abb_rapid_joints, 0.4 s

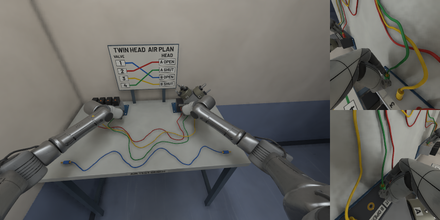R joints 37 39 -35 85 41 -49 -76, 807 -311 899, 78 -34 -53, 10 90 -42, 2, tips 16 37 134, 18 63 136, 7 49 68, -11 47 60. L joints 52 34 -51 72 55 -40 -84, 861 184 899, 83 16 -53, 10 90 42, 2, tips 16 -38 134, 17 -63 136, 7 -49 68, -11 -47 60. Torso joints 773. Base. Camera 139 -16 1483, 76 -14 -64, -18 -98 0
T_ROB_R: MoveAbsJ [36.7,39.5,-34.7,85.2,41.2,-49.3,-76.3], vmax, fine, tool0;
T_ROB_R: g_MoveTo 2.4;
T_ROB_R: Set_thumb [16.4,37.4,133.9];
T_ROB_R: Set_index [17.9,63.2,135.9];
T_ROB_R: Set_middle [7.3,48.8,67.8];
T_ROB_R: Set_ring [-11.3,47.1,60.5];
T_ROB_L: MoveAbsJ [51.9,33.8,-51.4,71.7,54.7,-40.4,-83.7], vmax, fine, tool0;
T_ROB_L: g_MoveTo 2.0;
T_ROB_L: Set_thumb [16.4,-37.7,134.5];
T_ROB_L: Set_index [16.7,-63.2,136.3];
T_ROB_L: Set_middle [7.3,-48.6,67.7];
T_ROB_L: Set_ring [-10.7,-47.0,60.3];
Set_torso [773.4];
Set_base [0.0,0.0,0.0];

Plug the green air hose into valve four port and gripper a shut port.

T_ROB_R: MoveAbsJ [37.1,39.3,-34.8,84.4,41.6,-48.9,-76.7], vmax, fine, tool0;
T_ROB_R: g_MoveTo 0.0;
T_ROB_R: Set_thumb [21.9,72.6,116.8];
T_ROB_R: Set_index [24.9,27.0,116.8];
T_ROB_R: Set_middle [7.2,48.7,67.9];
T_ROB_R: Set_ring [-11.2,46.7,60.0];
T_ROB_L: MoveAbsJ [52.5,33.4,-51.5,70.5,55.4,-40.2,-84.5], vmax, fine, tool0;
T_ROB_L: g_MoveTo 0.0;
T_ROB_L: Set_thumb [24.5,-74.9,116.3];
T_ROB_L: Set_index [25.3,-26.1,116.3];
T_ROB_L: Set_middle [7.2,-48.6,67.1];
T_ROB_L: Set_ring [-10.7,-47.0,60.4];
Set_base [0.2,0.0,0.0];
